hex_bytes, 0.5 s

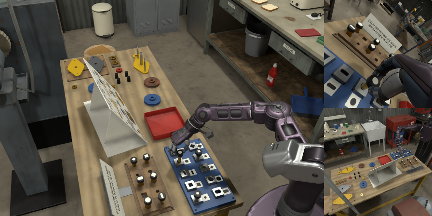R 77 934 821, 0 100 0, -95 0 -32, 22, tips 13 21 104, 20 57 105, 5 55 105, -8 35 48, -18 35 43. Base. Camera 1843, 0 65 76, 100 -1 0

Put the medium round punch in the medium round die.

7ED8028827EF829800E93800800800800800800800800800800800800800800800800800800
